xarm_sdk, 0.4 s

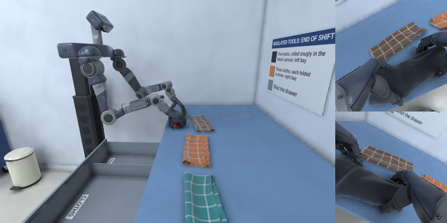R 553 -84 837, 6 26 -96, 100 0 6, 81, tips 15 -2 126, 21 92 126, 4 95 125, -13 91 122, -28 93 108. L 543 56 855, -19 -26 -95, -98 0 19, 96, tips 15 10 124, 21 -99 126, 4 -103 125, -12 -103 121, -28 -101 104. Base. Camera 631 -1213 1282, -12 95 -30, 99 11 -4
right.set_servo_cartesian([552.9, -83.6, 837.2, 176.4, -14.8, 90.7])
right.set_gripper_position(716)
right.move_thumb(14.9, -2.0, 125.6)
right.move_index(21.1, 92.4, 126.0)
right.move_middle(3.7, 95.3, 125.5)
right.move_ring(-12.6, 91.4, 121.7)
right.move_little(-27.7, 93.3, 107.7)
left.set_servo_cartesian([543.3, 56.0, 854.7, 168.4, -14.9, -87.1])
left.set_gripper_position(848)
left.move_thumb(15.1, 9.7, 123.6)
left.move_index(20.7, -98.8, 126.3)
left.move_middle(3.7, -103.2, 125.3)
left.move_ring(-12.4, -103.4, 121.3)
left.move_little(-27.8, -101.4, 103.9)
base.move(0.0, 0.0, 0.0)

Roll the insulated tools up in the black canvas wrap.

right.set_servo_cartesian([553.3, -83.5, 836.4, 176.2, -14.8, 90.7])
right.set_gripper_position(644)
right.move_thumb(14.9, 5.2, 126.4)
right.move_index(20.8, 88.2, 125.8)
right.move_middle(3.8, 91.5, 125.5)
right.move_ring(-12.6, 89.3, 121.9)
right.move_little(-27.6, 90.8, 108.7)
left.set_servo_cartesian([549.4, 56.8, 856.3, 165.5, -14.7, -86.3])
left.set_gripper_position(750)
left.move_thumb(15.0, 0.7, 125.5)
left.move_index(20.6, -99.3, 126.1)
left.move_middle(3.8, -99.0, 125.8)
left.move_ring(-12.4, -98.6, 121.3)
left.move_little(-27.8, -99.5, 104.9)
base.move(-0.1, -0.1, 0.0)
